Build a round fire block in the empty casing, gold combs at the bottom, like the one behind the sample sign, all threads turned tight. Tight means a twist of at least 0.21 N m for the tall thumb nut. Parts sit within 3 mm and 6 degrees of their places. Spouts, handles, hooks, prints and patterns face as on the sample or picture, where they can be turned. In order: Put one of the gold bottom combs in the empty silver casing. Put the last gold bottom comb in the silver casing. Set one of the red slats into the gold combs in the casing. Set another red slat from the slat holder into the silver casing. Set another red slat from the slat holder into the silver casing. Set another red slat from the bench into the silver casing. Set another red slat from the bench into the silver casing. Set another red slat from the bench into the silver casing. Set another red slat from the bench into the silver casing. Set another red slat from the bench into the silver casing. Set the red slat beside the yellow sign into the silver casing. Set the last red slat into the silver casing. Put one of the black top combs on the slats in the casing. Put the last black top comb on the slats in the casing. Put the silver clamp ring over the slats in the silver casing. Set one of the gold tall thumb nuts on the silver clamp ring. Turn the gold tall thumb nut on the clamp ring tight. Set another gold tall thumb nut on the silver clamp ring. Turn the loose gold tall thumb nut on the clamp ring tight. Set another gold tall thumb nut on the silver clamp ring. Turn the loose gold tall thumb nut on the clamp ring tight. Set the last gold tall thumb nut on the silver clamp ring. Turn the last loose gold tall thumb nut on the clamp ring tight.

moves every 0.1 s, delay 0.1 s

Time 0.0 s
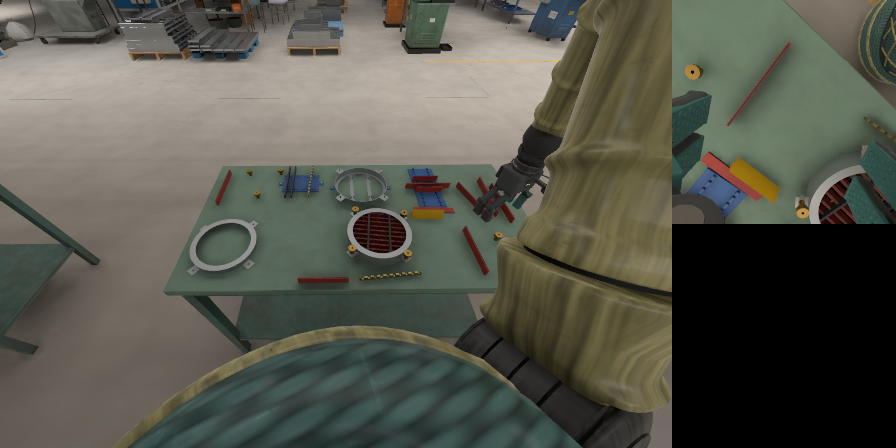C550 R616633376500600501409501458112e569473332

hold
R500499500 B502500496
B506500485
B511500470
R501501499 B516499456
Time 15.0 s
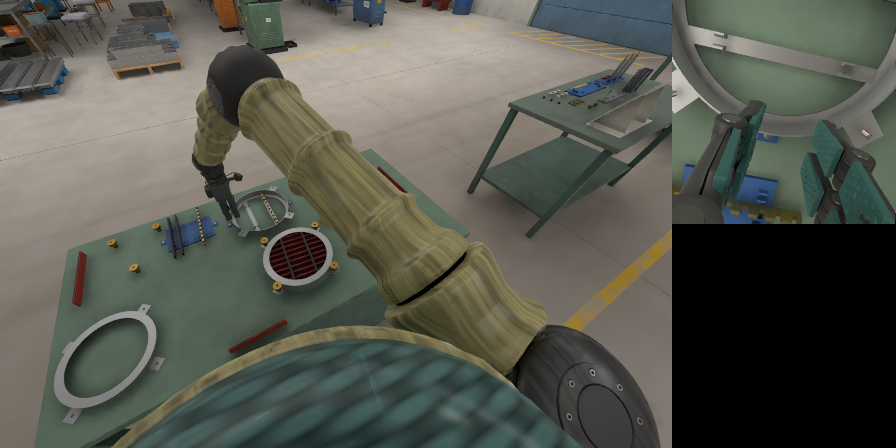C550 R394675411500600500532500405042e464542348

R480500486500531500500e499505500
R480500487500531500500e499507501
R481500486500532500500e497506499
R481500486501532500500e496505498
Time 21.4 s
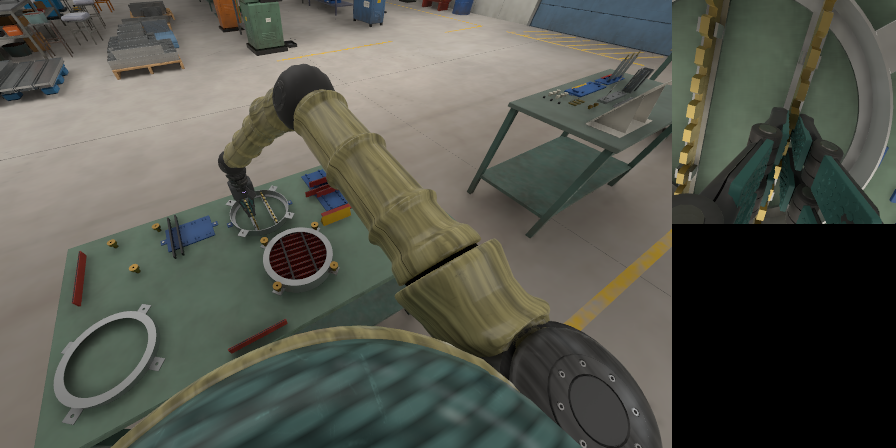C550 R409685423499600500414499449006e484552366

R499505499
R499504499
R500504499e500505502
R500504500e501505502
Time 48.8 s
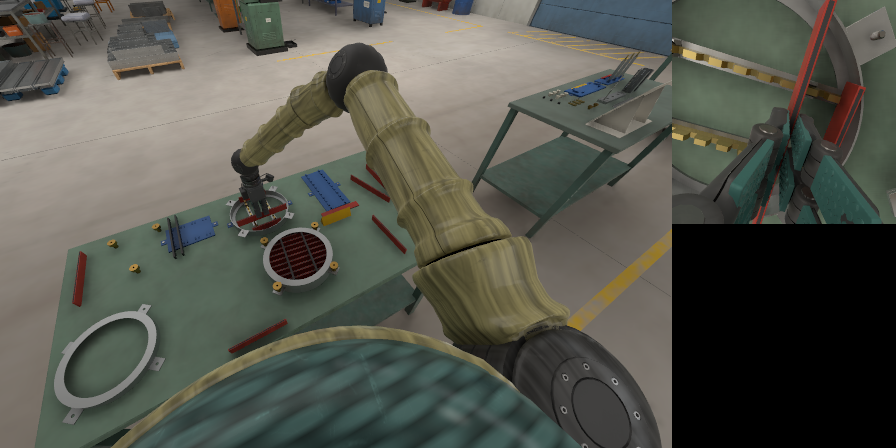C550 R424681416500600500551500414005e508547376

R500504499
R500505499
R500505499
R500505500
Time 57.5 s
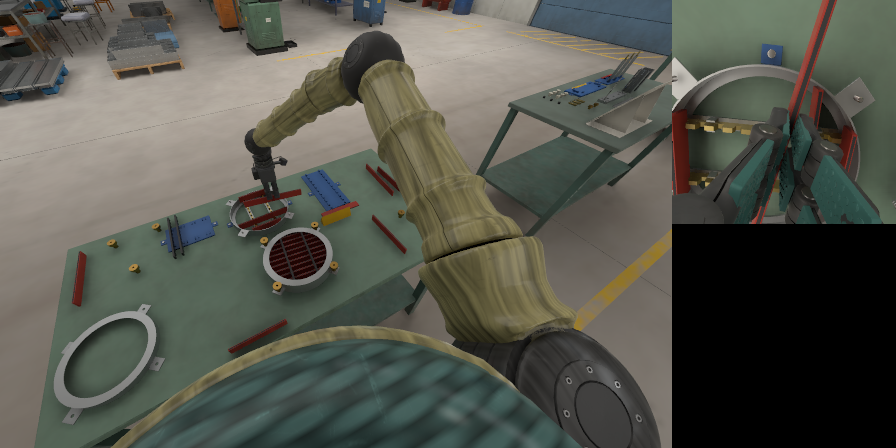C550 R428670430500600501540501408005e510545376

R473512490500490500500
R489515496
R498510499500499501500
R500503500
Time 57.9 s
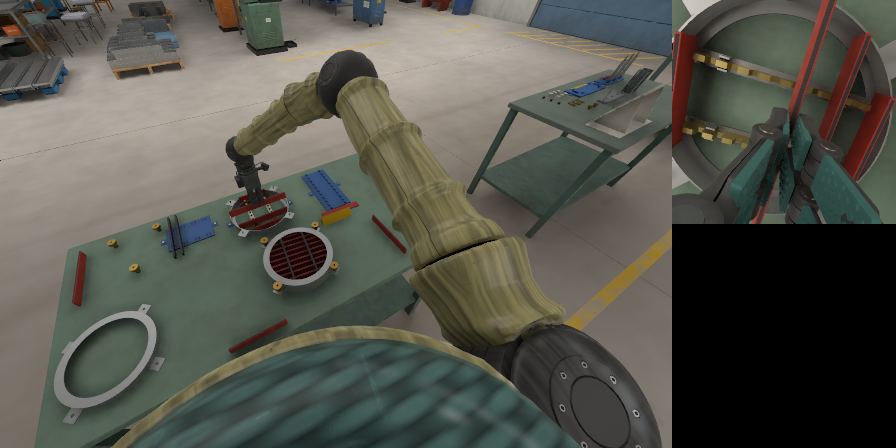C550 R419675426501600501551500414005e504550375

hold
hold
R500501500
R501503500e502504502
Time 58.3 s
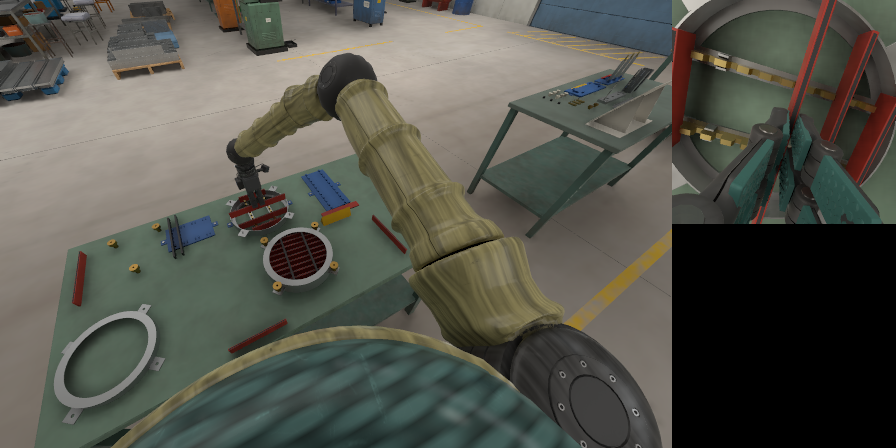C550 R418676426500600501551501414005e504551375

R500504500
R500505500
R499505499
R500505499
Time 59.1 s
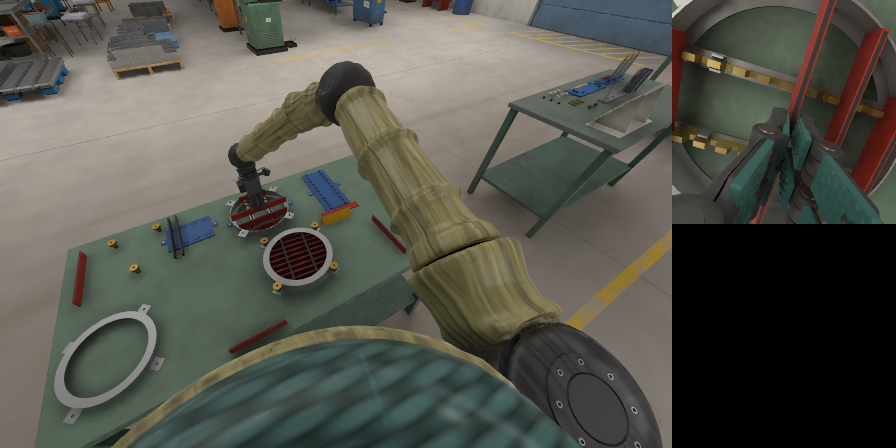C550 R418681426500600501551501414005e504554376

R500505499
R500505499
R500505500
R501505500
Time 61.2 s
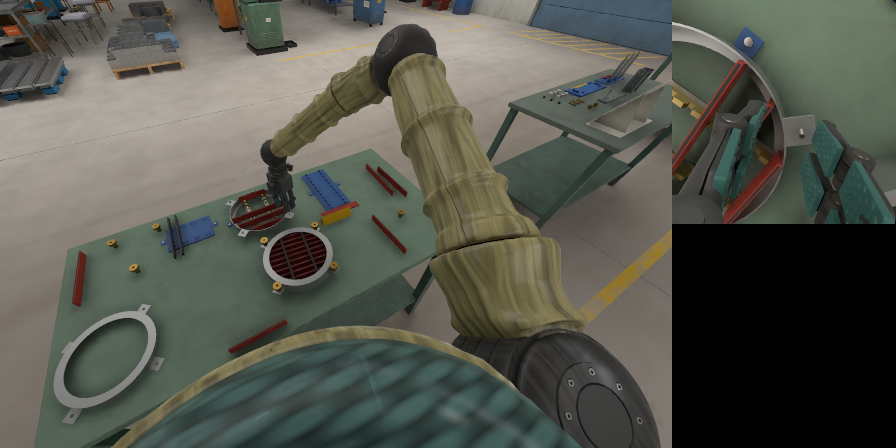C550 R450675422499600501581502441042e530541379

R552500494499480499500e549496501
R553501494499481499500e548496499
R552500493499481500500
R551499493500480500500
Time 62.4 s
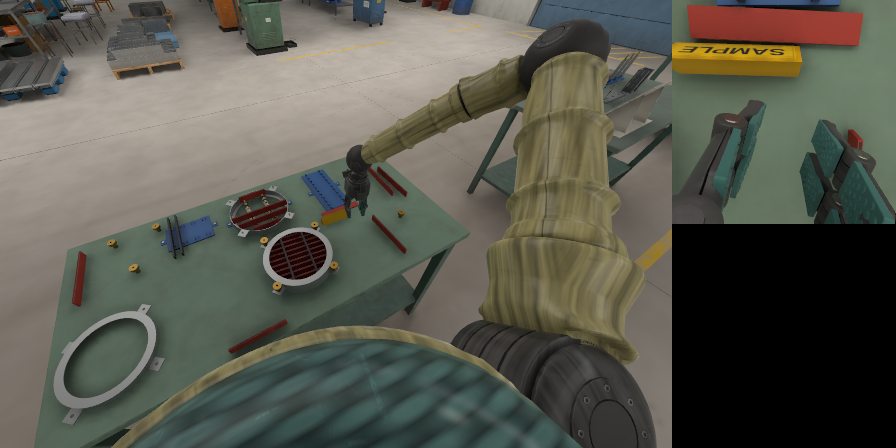C550 R519675415499600501596501527042e596538371

R548500494500482500500
R539500495499485500500
R527499496499490499500
R515499498500494499500
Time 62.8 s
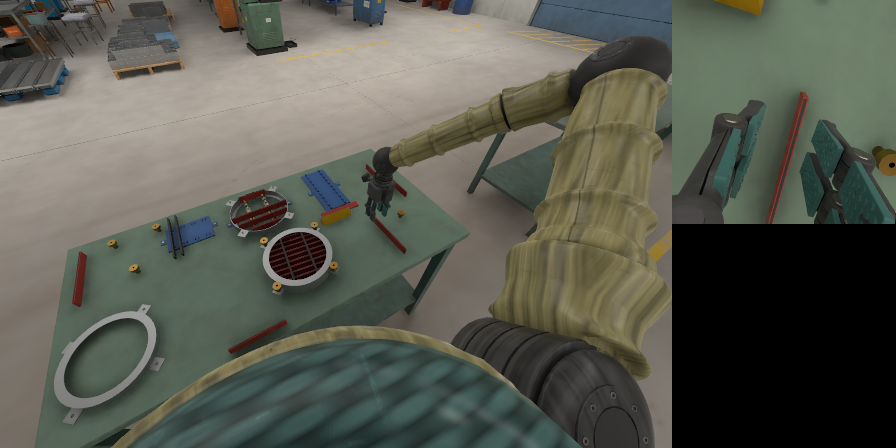C550 R539675413499600500586501551042e617541360

hold
hold
R499499500
hold
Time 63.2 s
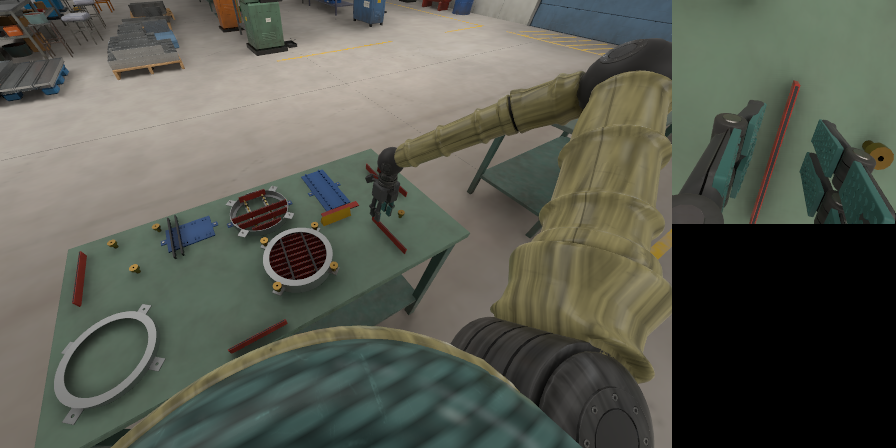C550 R541675413499600500585501553042e618542360

R502501496500500500480
R507505488
R512509480500500499500e515505491
R516512473
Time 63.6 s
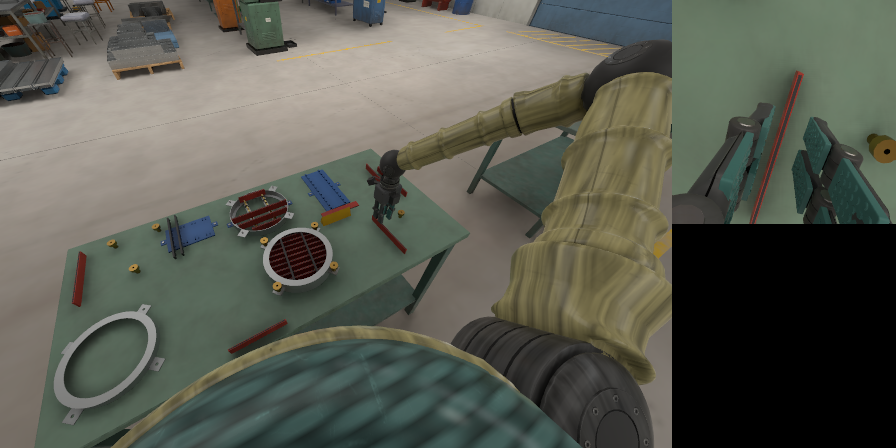C550 R544677408500600500585500553022e622542357

R515515474
R510517483
R505516492
R501514497
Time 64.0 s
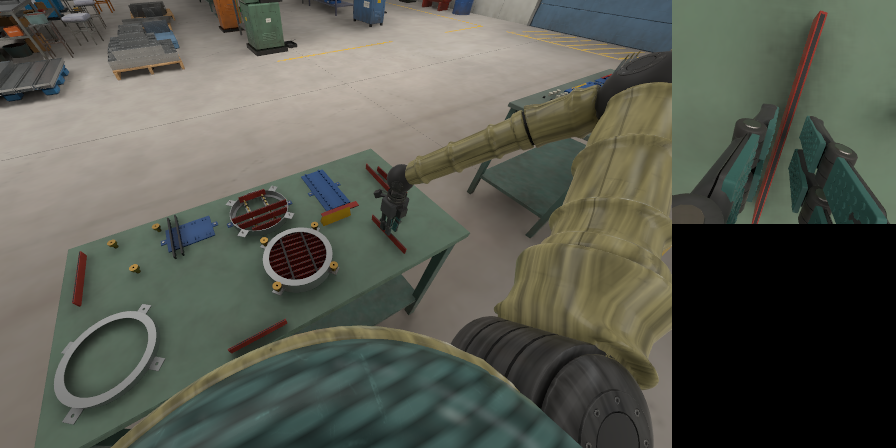C550 R549684401500600500585500553022e625545355

R499509499
hold
hold
R500499499500500500478
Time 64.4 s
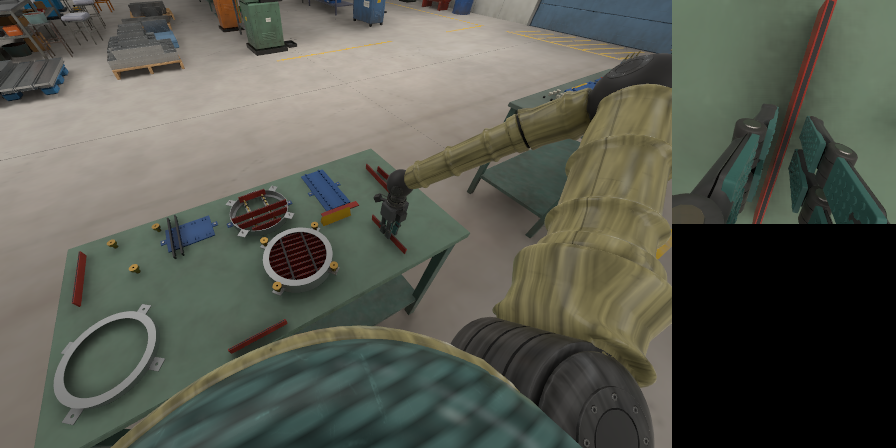C550 R549687400500600500585500553022e624546357

hold
hold
hold
hold
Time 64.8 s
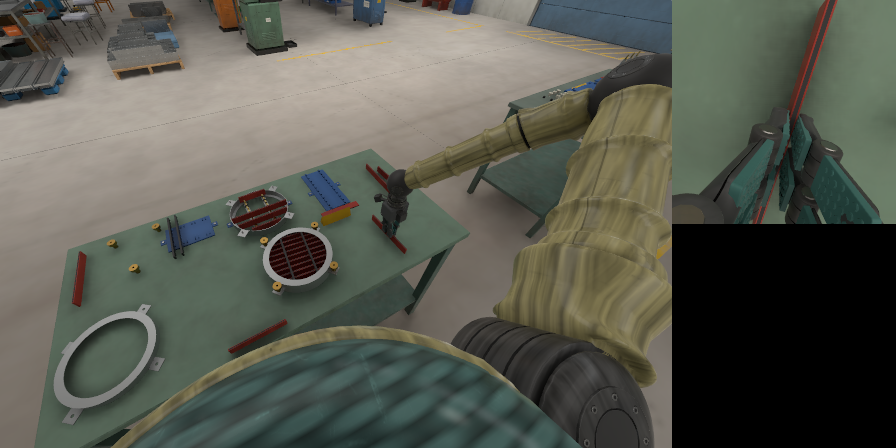C550 R549687400500600500585500553005e624546357

hold
R498493500e504499497
R496485501e505496495
R489478503e499492498
R480473505e490487503
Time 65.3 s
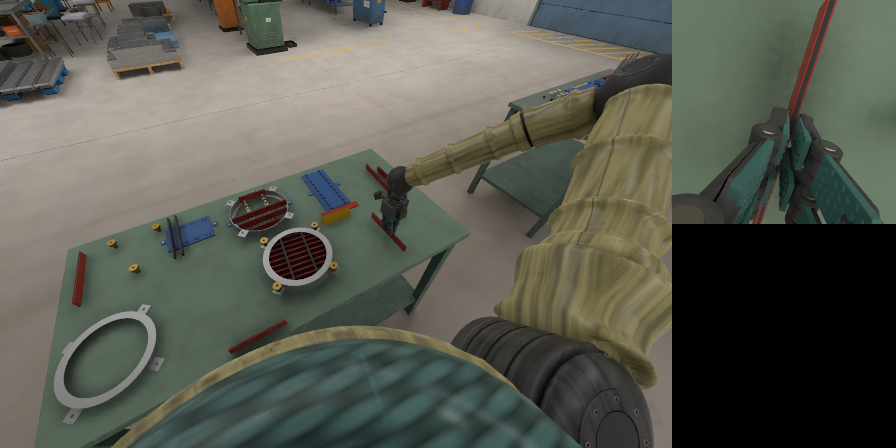C550 R547681401500600500585500553005e625544355

R471468508e484482506
R465466510500502500500e478482509
R460474511500507499500e469483515
R454484513500512500500e461486520
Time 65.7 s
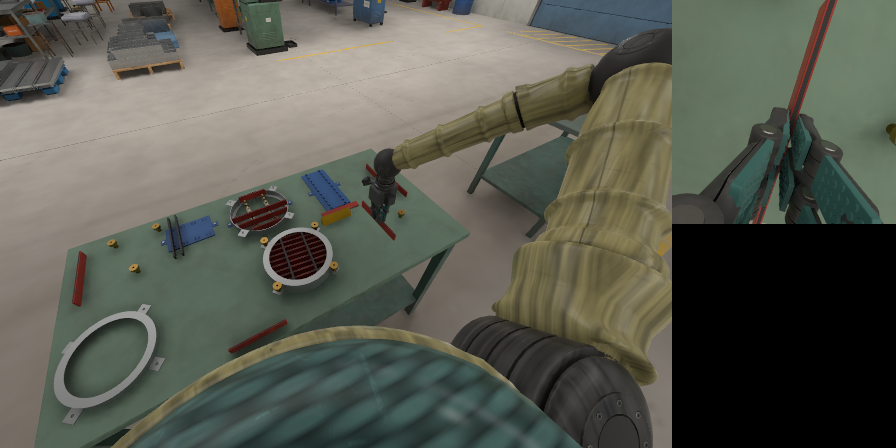C550 R532668405500600500587499549005e615536360

R451493514500516500500e455490523
R449498515501518500500e452494523
R451500515501518500500
R451499514500518501500
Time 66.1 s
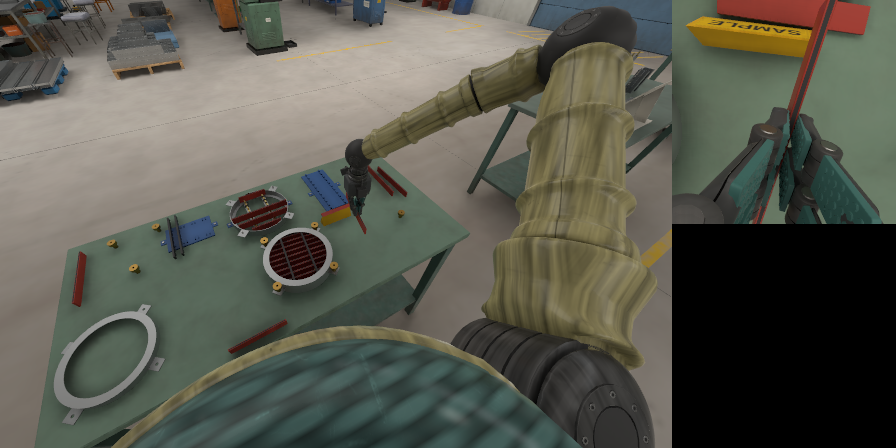C550 R511667411501600500597499525005e593533369

R450499514500518501500
R451500514501519501500
R451500515501519500500e455502512
R450499515501518500500e455505511
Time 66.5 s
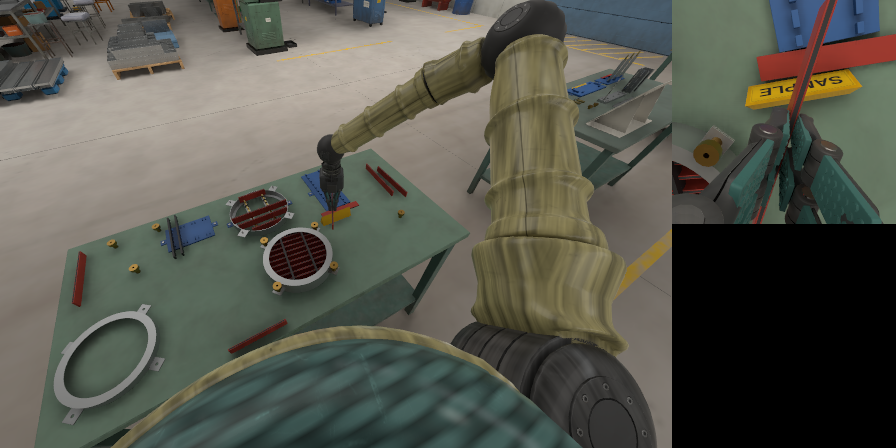C550 R491667416500600500600500500005e577533374

R451499514501518500500
R450499514501518501500
R450499515500518501500
R451499515500519500500
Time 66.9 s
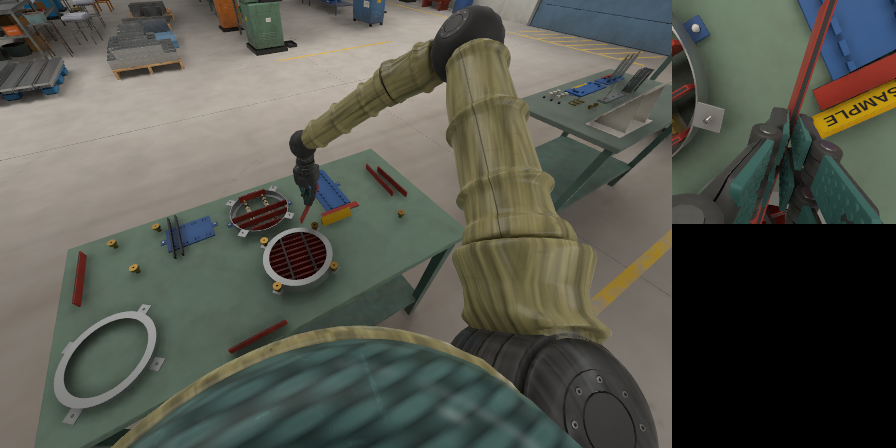C550 R466667423500600499595499469005e551536379

R451499515501519500500e454511503
R450500514501518500500
R451500514501518501500
R451499514501518501500
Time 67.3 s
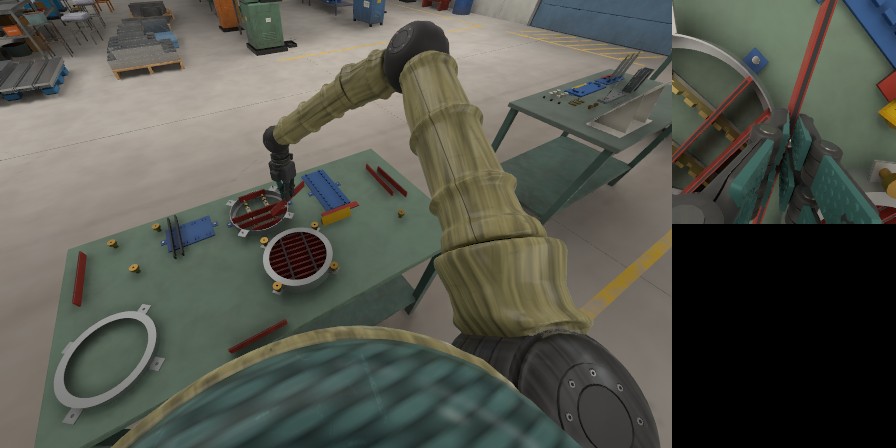C550 R444667429500600499582500443005e530541379

R452499514501518500500
R451499515501518500500
R450500515501519500500e454525494
R452502514501518500500
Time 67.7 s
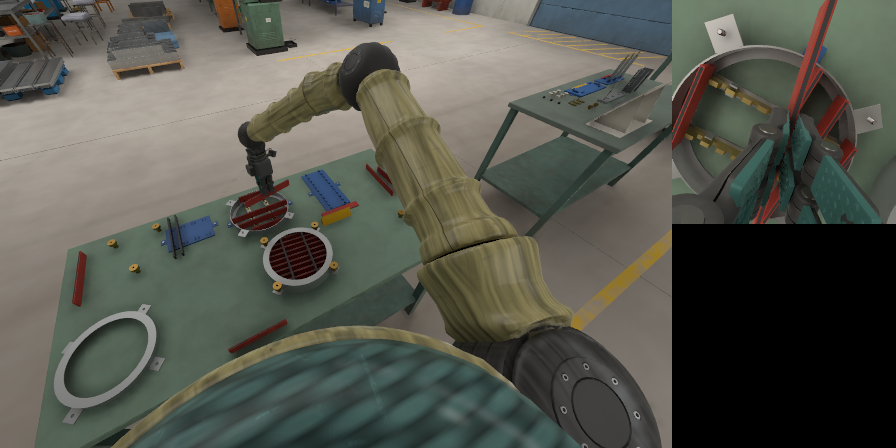C550 R425666435500600499566499425005e515547378

R463510511501514500500
R476518508501509500500
R489521504501505501500
R498518502
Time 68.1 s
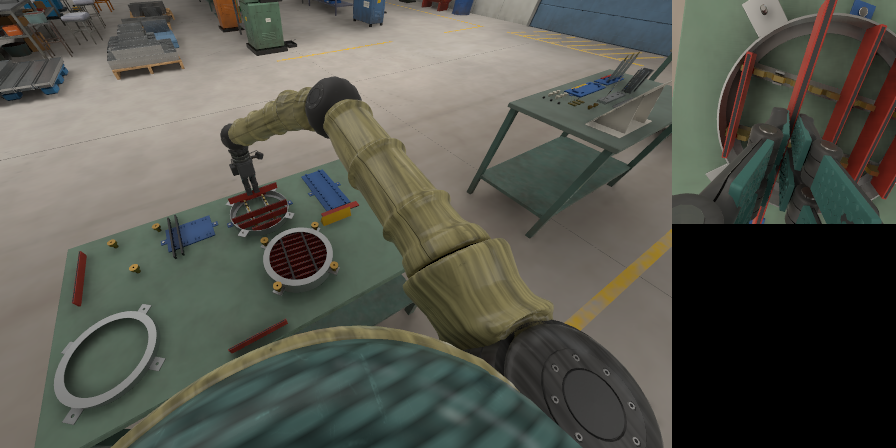C550 R410673439500600499550499414005e497562374

R502510501
R501503500
hold
hold
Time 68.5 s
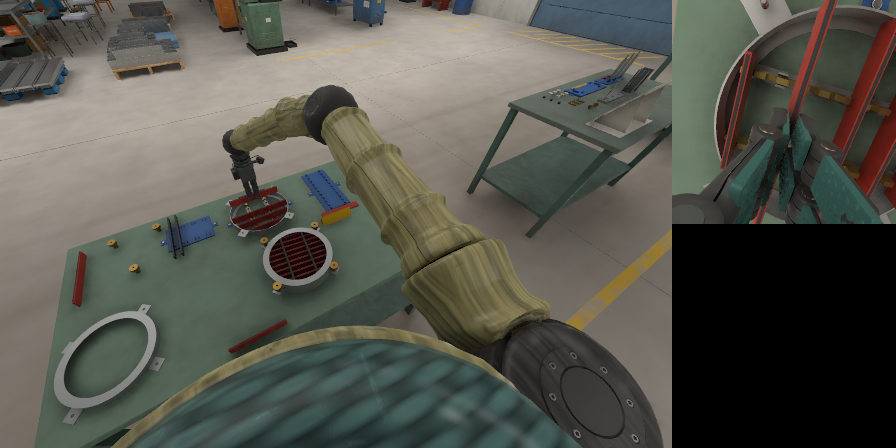C550 R410676439499600500550500414005e496564374

hold
R500501500
R500504500
R499505499500499499500
R499505499
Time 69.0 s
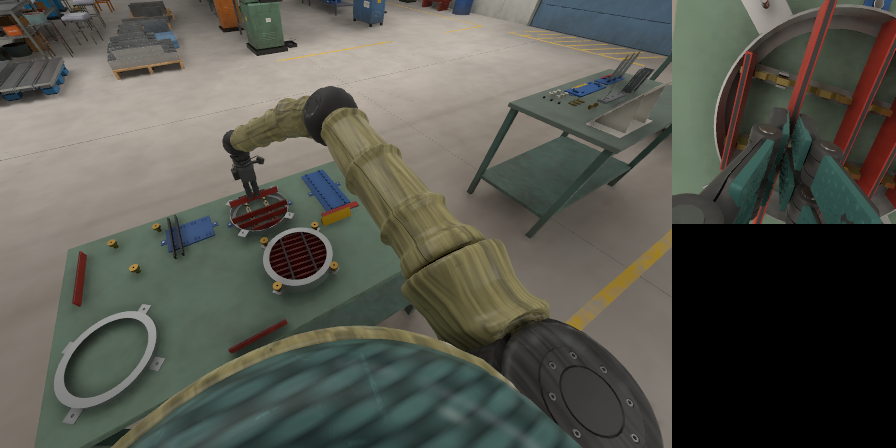C550 R410677439499600500550500414005e496565374

R499505500
R500505500
R500505500
R500505501
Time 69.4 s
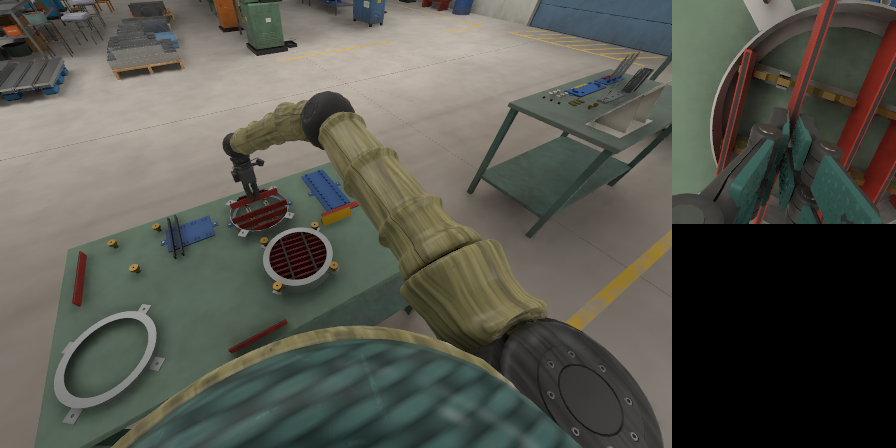C550 R410679439500600500551500414005e495567374

R499505501
R499504501
R500504500
R500504500
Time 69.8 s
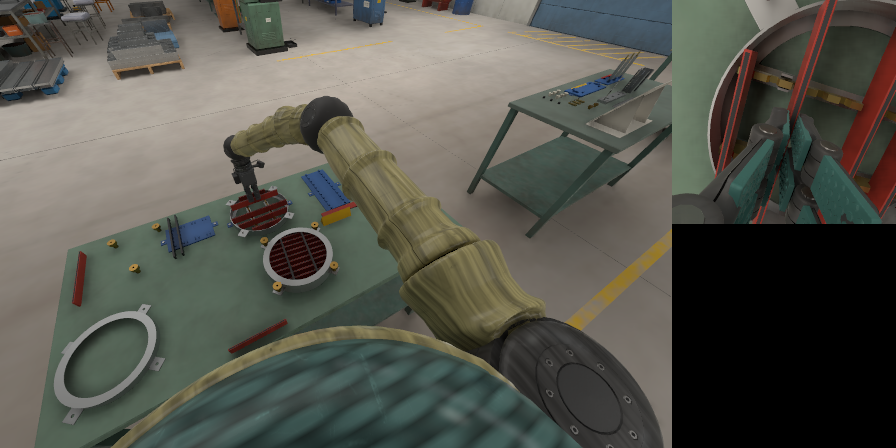C550 R410682440500600500551500414005e494569373

R500505500
R500505500
R500503500
hold
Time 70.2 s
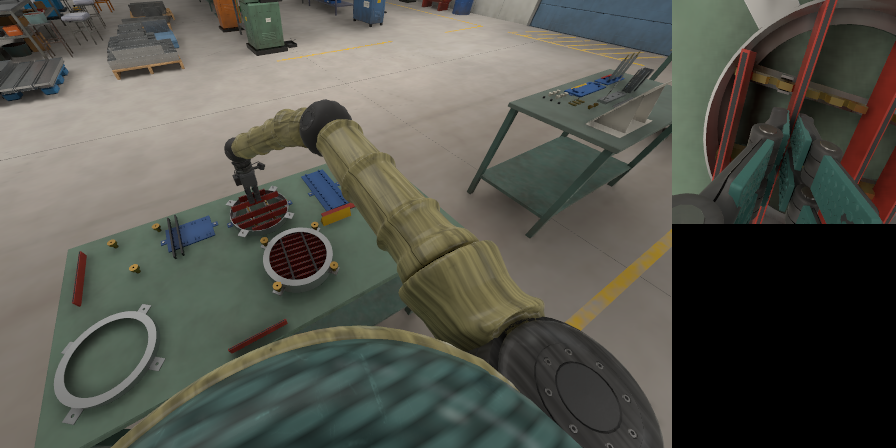C550 R410684440500600500551500414005e493571373

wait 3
R500501500
hold
hold
R500501500500500500510
R500501500500500500504
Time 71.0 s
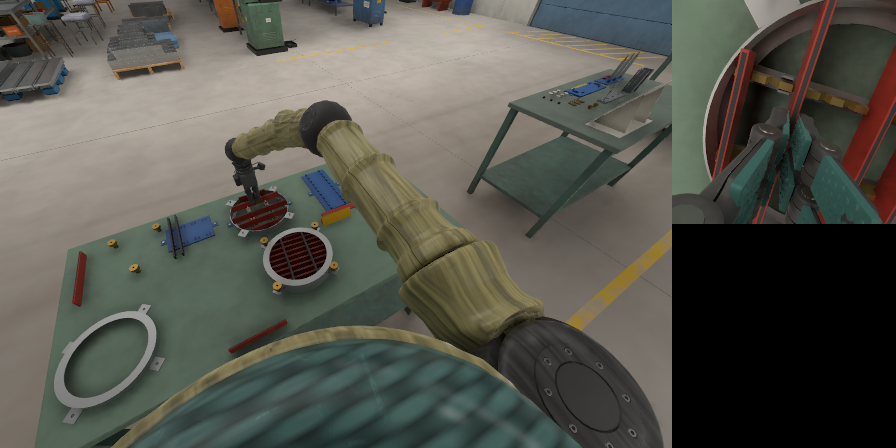C550 R410684440500600500551500414006e494571374

R500497500
R500489499
R504481500500501500500
R512476502500504500500
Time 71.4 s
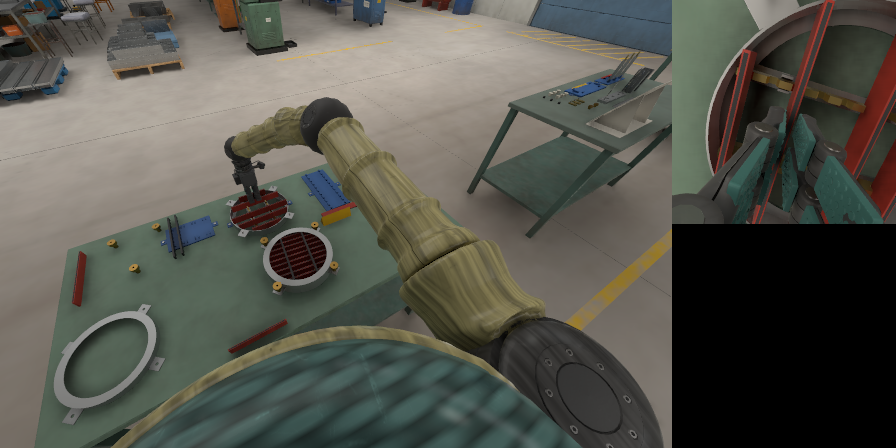C550 R411680440500600500551500414010e495567374

R526480504500509500532e524476508
R541491507500513500500e534478510
R551499509499516500500e537481510
R553500509499517500500e538481508
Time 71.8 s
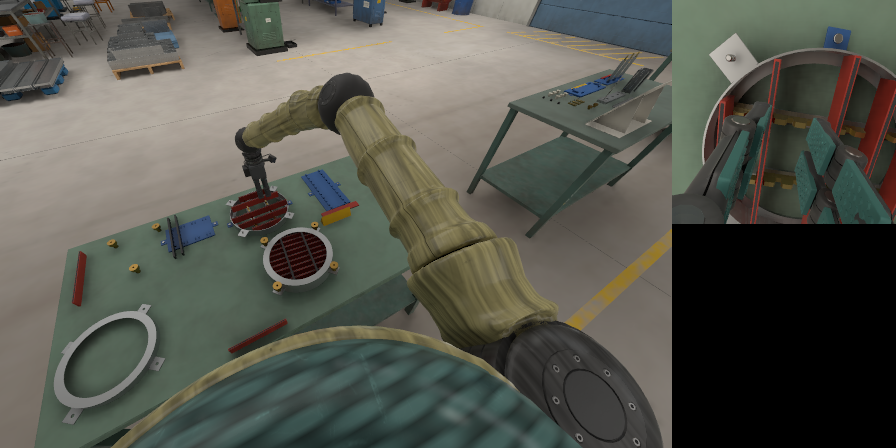C550 R426675443499600500534500406042e508557378

R553499508500517499500e537482507
R552499508500516499500e535484505
R552499509500516500500
R553500509499517500500
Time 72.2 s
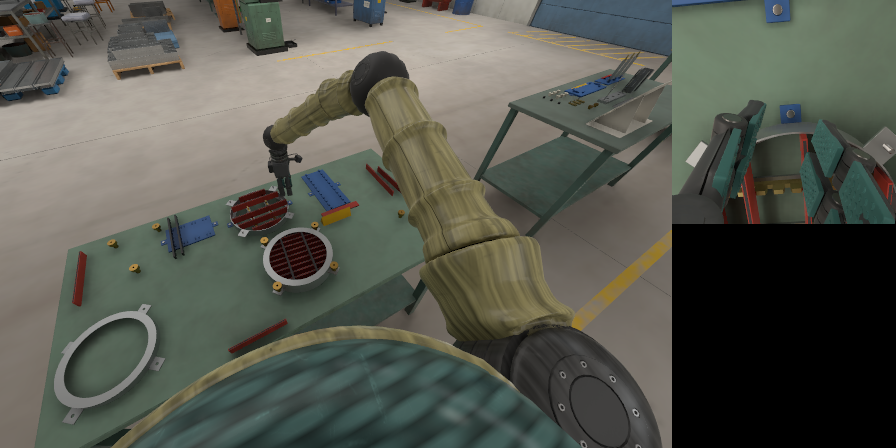C550 R447675447500600500512500401042e520551380

R553499509499517500500
R552500508500517499500
R551499509500516499500
R552499508500516500500e534493501
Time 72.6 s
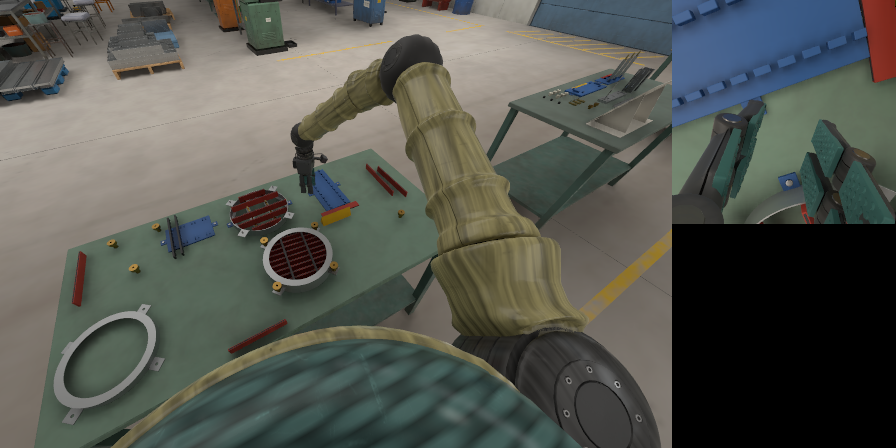C550 R473675451500600500483500401042e537544381

R553499509500517500500e535494500
R553500509500517500500
R552500508500517499500
R550499508500516499500
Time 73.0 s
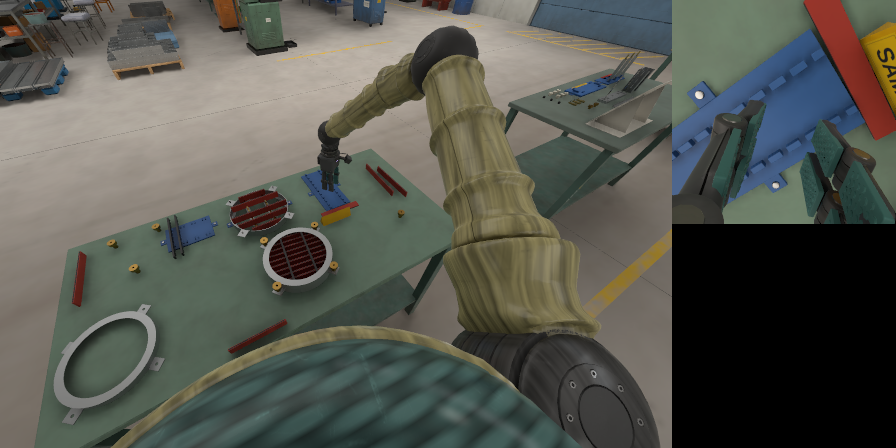C550 R493675455499600500461500408042e549542381

R551499508500516500500
R553499508500517500500e530498497
R552500509500517499500e529501497
R552500509500517499500e526500496
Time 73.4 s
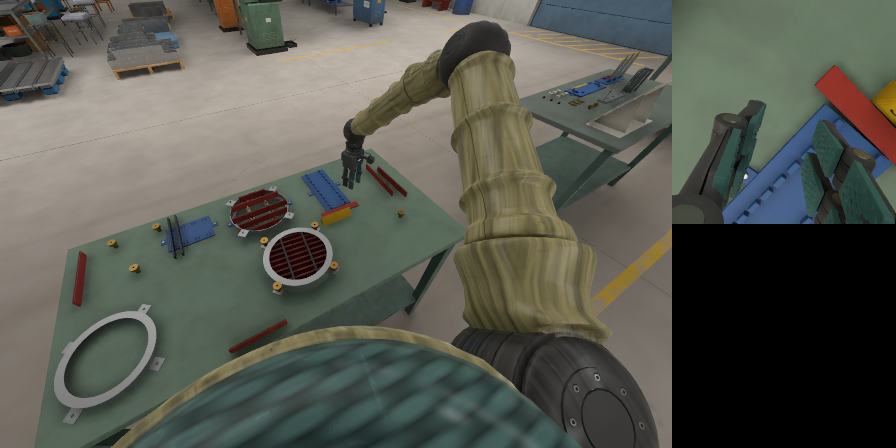C550 R517675460499600500439500421042e561540380

R551500508500516500500
R551499508500516500500
R551499508500517499500
R549499508500516499500
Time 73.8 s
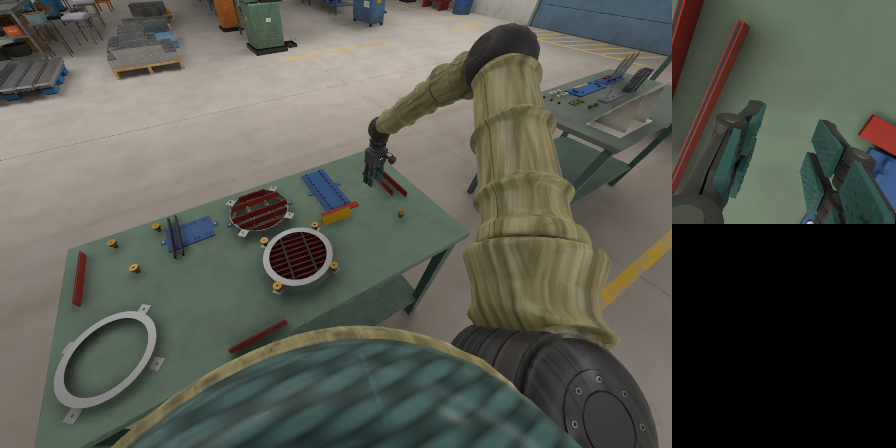C550 R540675464499600500421499439042e573541378

R540499507500513500500
R529499505500509500500
R515499502500505499500e509503498
R506500500500502499500e504502499
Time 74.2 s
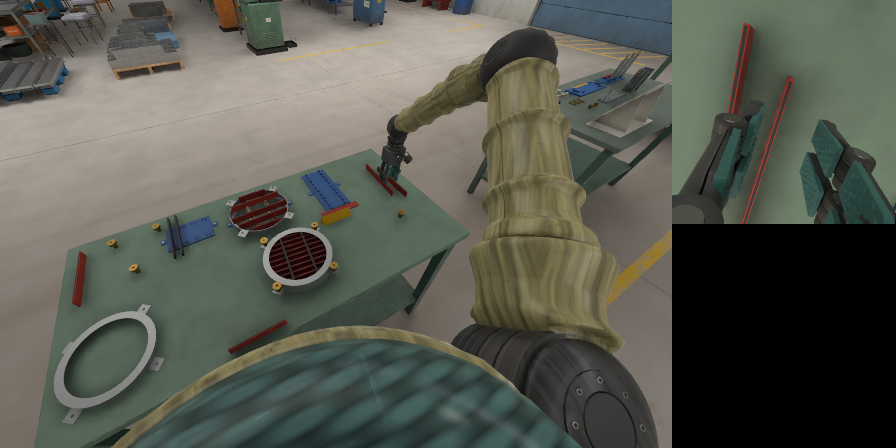C550 R556675467499600500411499454042e582542376

hold
hold
hold
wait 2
R498498499
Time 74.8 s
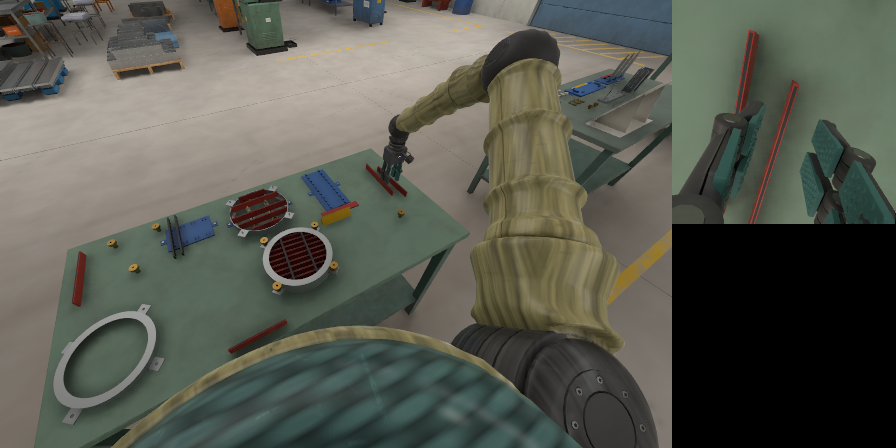C550 R556675467499600500411500454042e582542376

hold
hold
hold
R497502506500500500480
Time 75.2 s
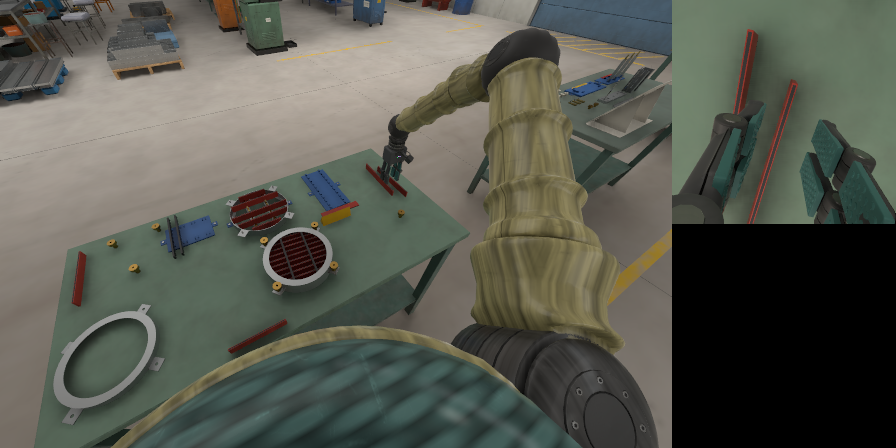C550 R556675467499600500411500454042e582542376

R493505514
R488508522
R486510527
R486510527501500499500
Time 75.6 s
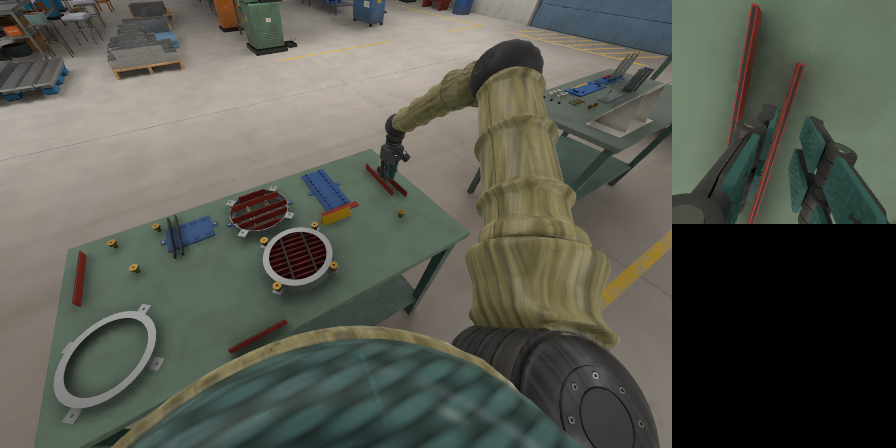C550 R552678474499600500411499454022e575551380

R487510525
R491512516
R497514507
R500513502
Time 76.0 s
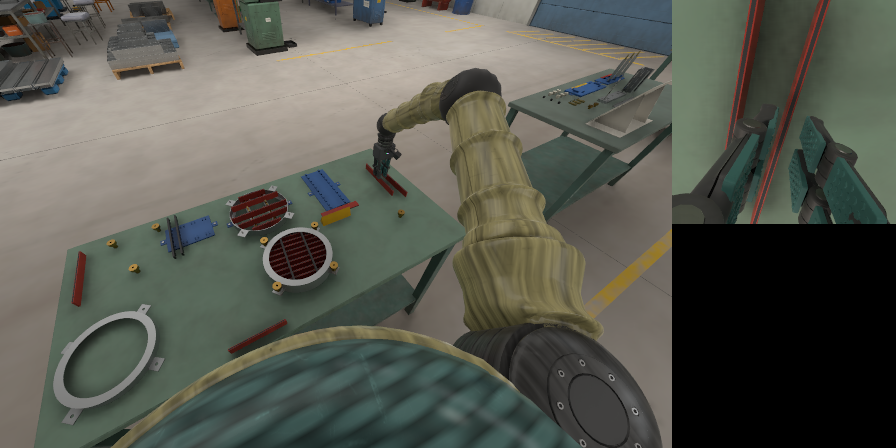C550 R548682483500600500411500454022e568560383

R500509499
R499504499
hold
hold
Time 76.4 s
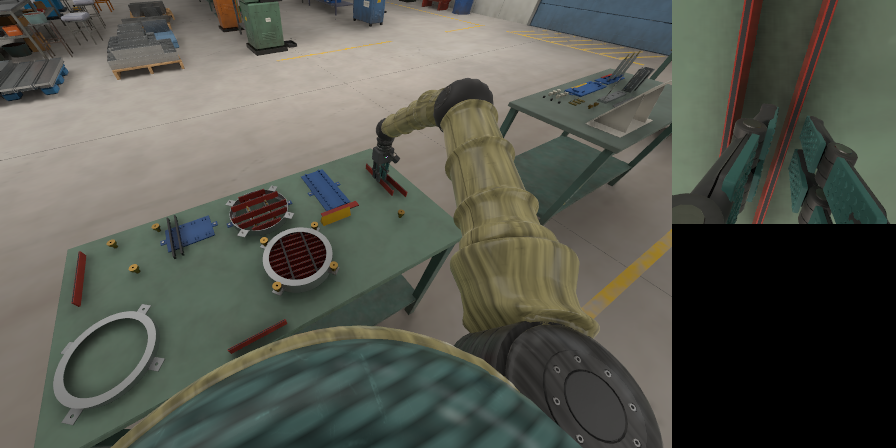C550 R548687483500600500411500454022e567564384

R500499499500500500478
hold
hold
hold
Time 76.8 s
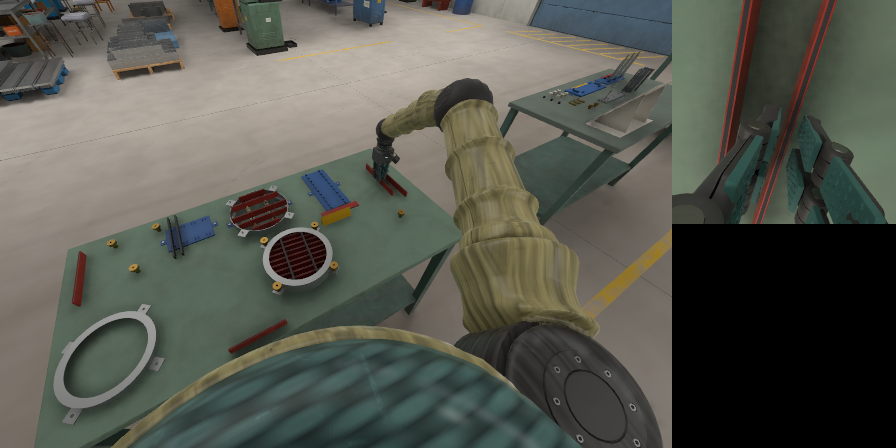C550 R548687483500600500411500454005e567564384

hold
hold
R499492499
R496485498
R487478495
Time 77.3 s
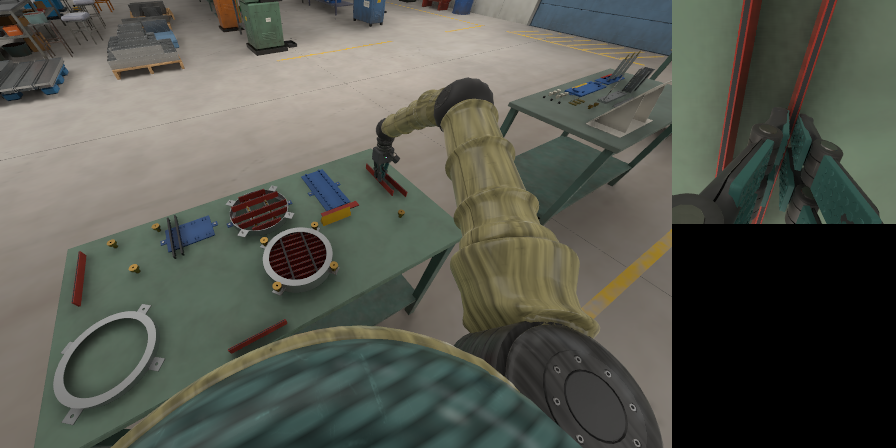C550 R548686483500600500411500454005e567563383

R476475490e498476497
R467471487500498500500e494470496
R461472484500495500500e488470497
R456481483500490500500e486477497
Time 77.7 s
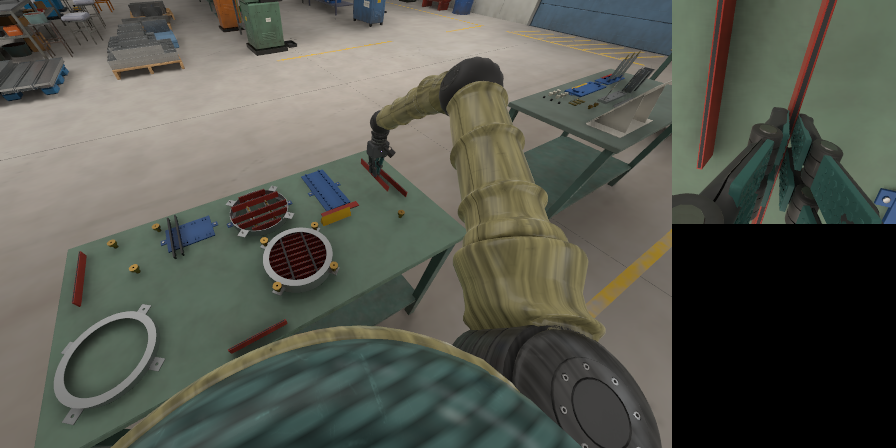C550 R539676479500600501412500453005e566552382

R453491481499485500500
R451497481499483500500
R451499481500482500500
R450499480500481500500
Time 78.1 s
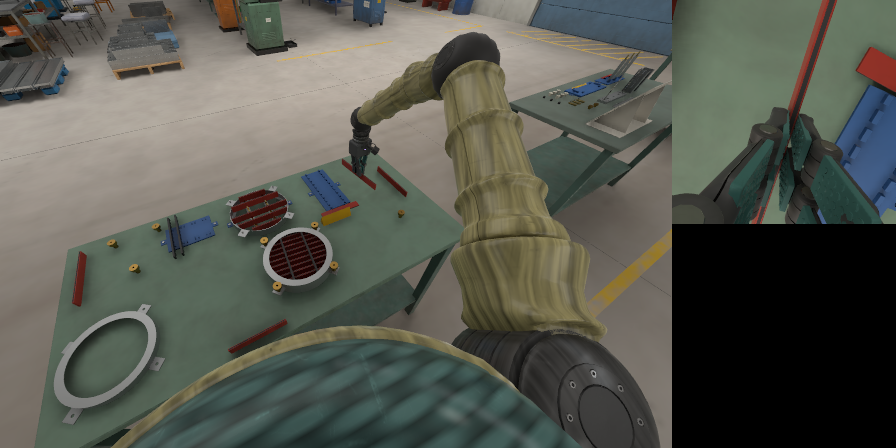C550 R519671471500600501423501436005e558544381

R451499480500480500500
R451499481500481500500e482498500
R451499481499481501500
R452500481499481501500
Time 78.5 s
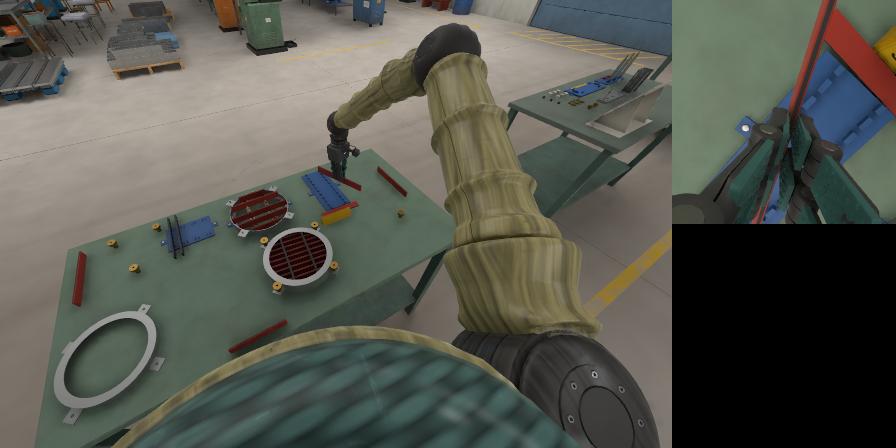C550 R494670462500600501448501415005e547541381

R451499480500481500500
R450499480500481500500
R450499480500481500500
R451499480500481501500e475503499
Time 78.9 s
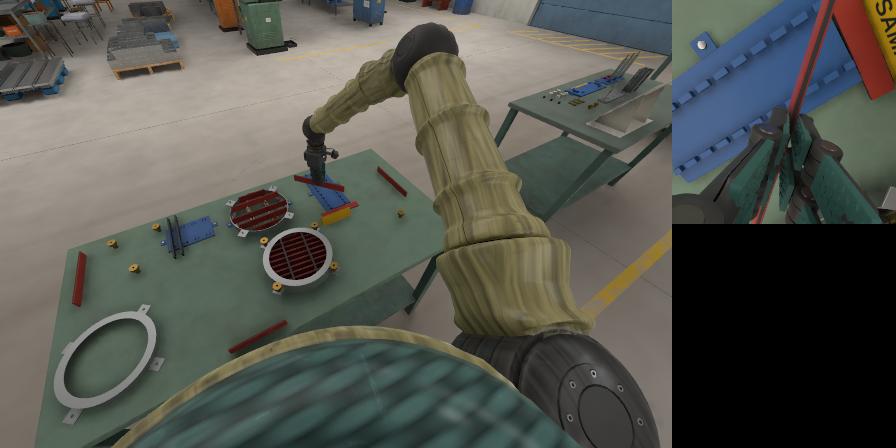C550 R473671453500600500475500403005e535541380

R452499481500481501500e477505499
R452499481500481500500e476506498
R451500481500481500500e473507497
R451500481500481500500e472508497
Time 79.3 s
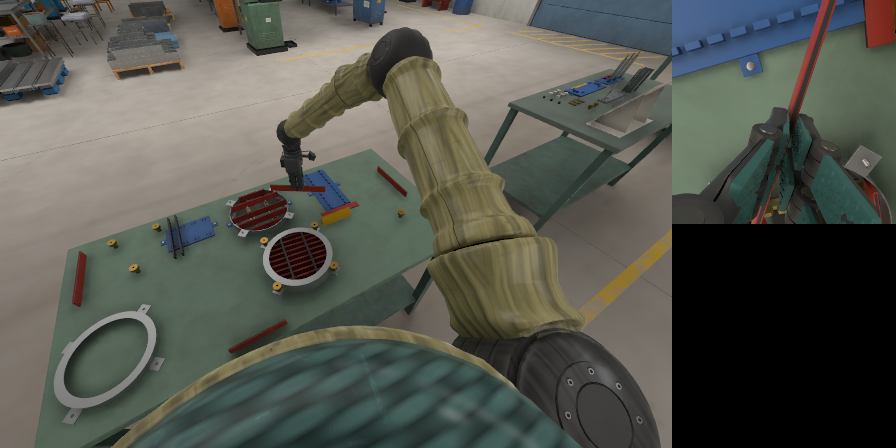C550 R451670444500600500504500400005e523543379

R451499480500481500500e472508496
R450499480500480501500e471508495
R452501481500481501500e471509494
R456503483500483500500e473513495
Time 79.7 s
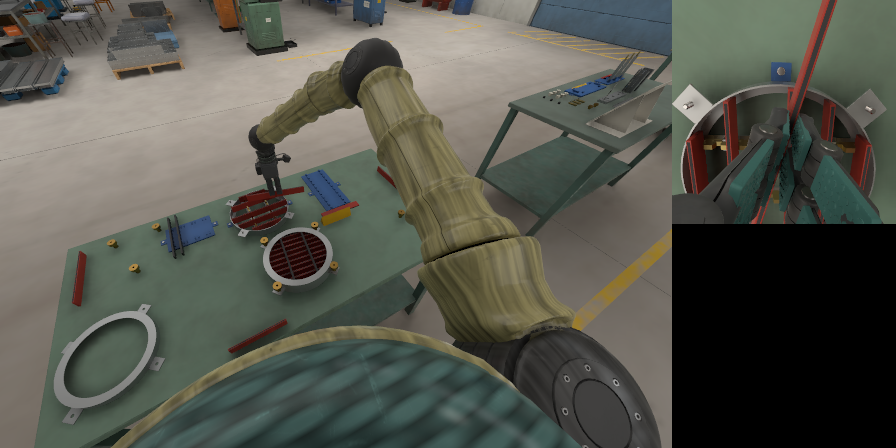C550 R432670436500600500530500405005e514546377

R462507485500485500500
R476512491501491501500
R490515496501496501500
R498510498
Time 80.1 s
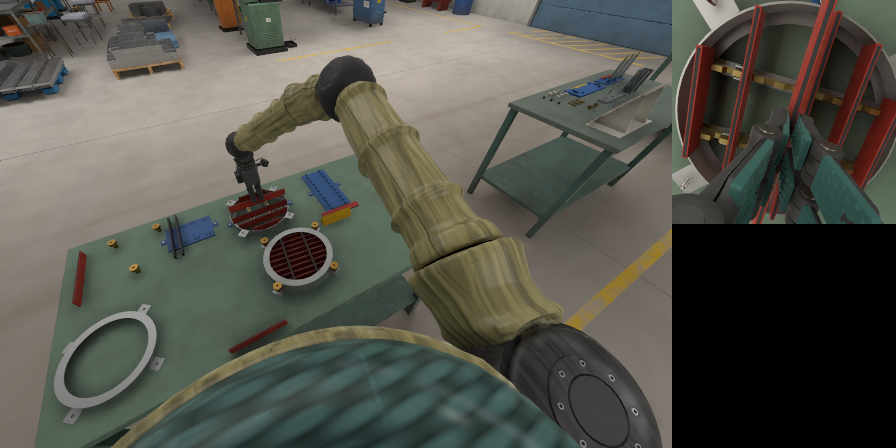C550 R417675430500600501550501414005e503554375

hold
R500499500
hold
hold
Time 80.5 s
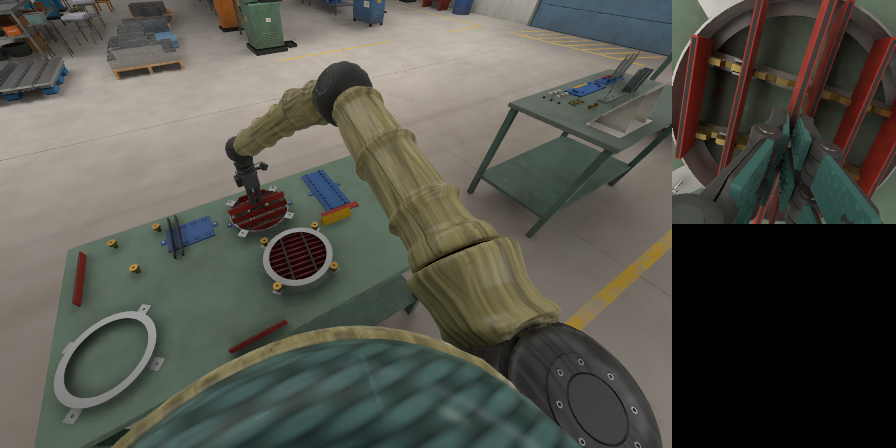C550 R416676430500600501551501414005e502554375

hold
R501500500
hold
hold
hold
